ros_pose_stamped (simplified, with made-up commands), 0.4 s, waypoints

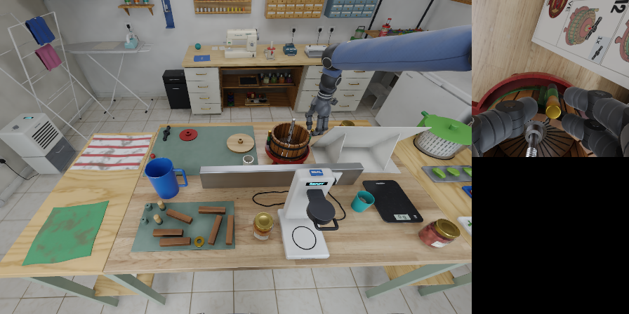R 926 -401 177, 0 1 -100, -96 -27 0, 25, tips 0 -25 177, 15 23 178, -15 23 178. Base. Head -1 46. Camera 140 -9 806, 69 -1 -72, -1 -100 0
pose: {position: {x: 0.9262, y: -0.4014, z: 0.1770}, orientation: {x: -0.797, y: 0.604, z: 0.005, w: 0.005}}
gripper: {position: 0.0254}
thumb: {thumb_x: 0.0000, thumb_y: -0.0248, thumb_z: 0.1769}
index: {index_x: 0.0152, index_y: 0.0230, index_z: 0.1777}
middle: {middle_x: -0.0152, middle_y: 0.0232, middle_z: 0.1779}
base: {forward: 0.0000, left: 0.0000, turn_left: 0.000}
head: {pan: -0.014, tilt: 0.802}

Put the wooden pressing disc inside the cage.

pose: {position: {x: 0.9287, y: -0.3892, z: 0.2857}, orientation: {x: -0.796, y: 0.606, z: 0.007, w: 0.006}}
gripper: {position: 0.0260}
thumb: {thumb_x: 0.0000, thumb_y: -0.0250, thumb_z: 0.1769}
index: {index_x: 0.0152, index_y: 0.0238, index_z: 0.1785}
middle: {middle_x: -0.0152, middle_y: 0.0228, middle_z: 0.1778}
base: {forward: 0.0000, left: -0.0001, turn_left: 0.000}
head: {pan: 0.000, tilt: 0.803}
